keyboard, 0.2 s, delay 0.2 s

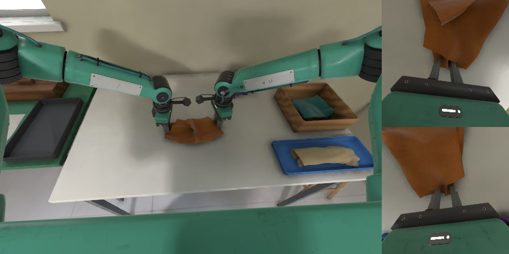R 122 560 451, 0 100 0, -25 0 97, 25. L -104 560 423, 0 100 0, -8 0 -100, 25. Head -3 53. Camera 573, 0 80 60, 100 0 0

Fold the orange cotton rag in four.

R> a1 x6 L> x6
